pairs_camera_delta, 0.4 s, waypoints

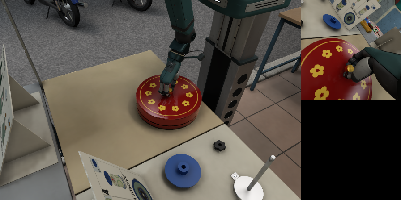R 77 -36 908, 4 66 75, -64 60 -49, 18, tips 16 28 124, 24 61 125, 6 61 126. Base. Camera 701, 1 -71 -70

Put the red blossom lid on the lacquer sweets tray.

position x=+0 y=+6 z=+7 grip=-14 thumb thumb_x=+3 thumb_y=+27 thumb_z=-10 index index_x=-2 index_y=-13 index_z=-5 middle middle_x=+0 middle_y=-13 middle_z=-6 | base forward=+0 left=+0 turn_left=+0.0
